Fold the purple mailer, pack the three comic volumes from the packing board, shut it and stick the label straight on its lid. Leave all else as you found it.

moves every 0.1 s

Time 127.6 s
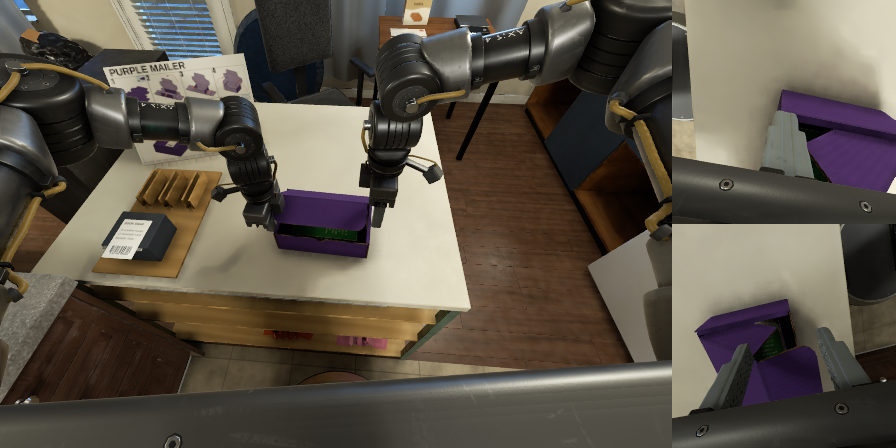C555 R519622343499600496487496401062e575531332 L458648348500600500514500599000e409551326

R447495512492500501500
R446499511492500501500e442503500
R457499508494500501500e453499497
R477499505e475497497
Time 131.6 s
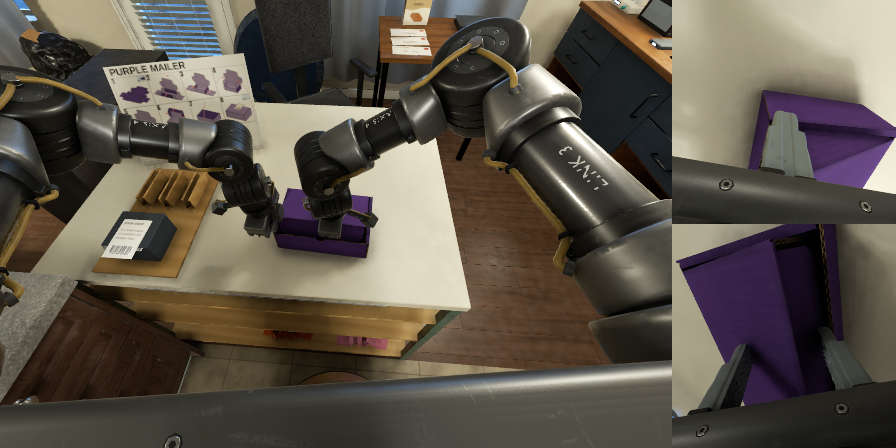C555 R498648353505593537487537408063e543546333 L458652352503598521514479597000e405554325

R498508490485500502500 L473480504
R498507491484500502525 L461474504
R500508491484500502500 L451476500501499500500
R499508491485500502500 L448481495502499500500
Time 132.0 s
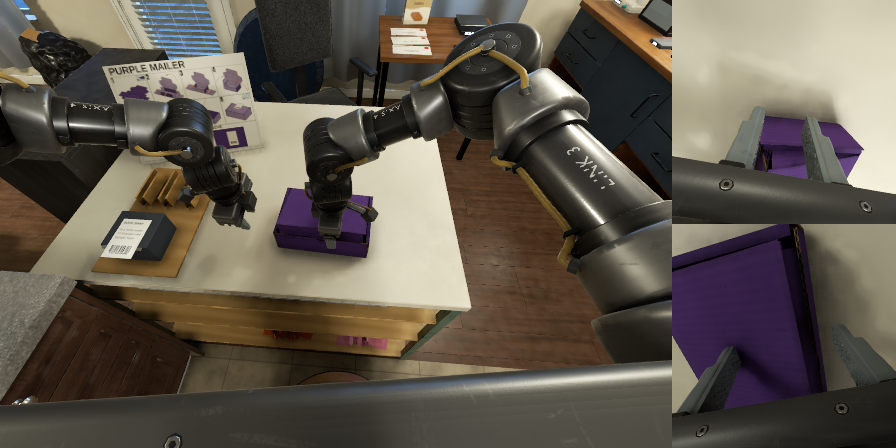C555 R498650349502598517486517402089e547548334 L442642352502598522513478597036e392547319

R499508491485500502500 L447485490503499499500
R499508492487500502500 L448489486505499499500e449492465
R499508494490500501500 L447491483506499500500
R500504497494500501500 L448492481506499500500
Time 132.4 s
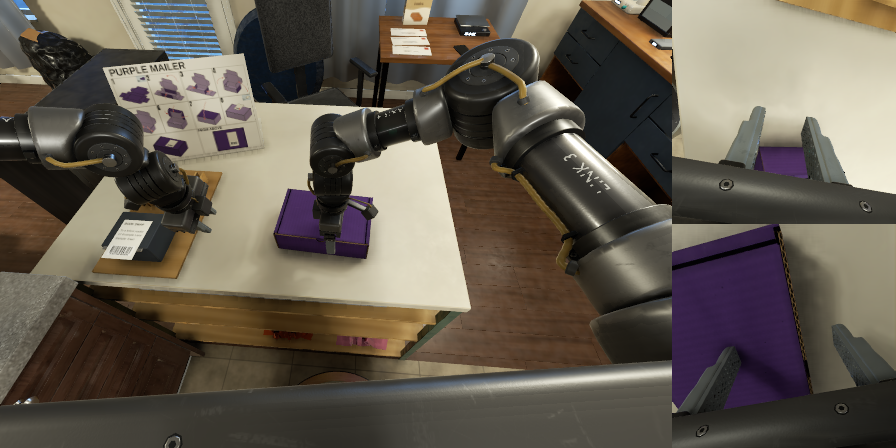C555 R498654347500600502486502401088e549552334 L420638347503596528512471595036e372545305

R502493498497500500500 L448493481505499499500
R504483498 L448494482505498499500
R504484499 L448493482505498500500
L448493481505499500500e465503442
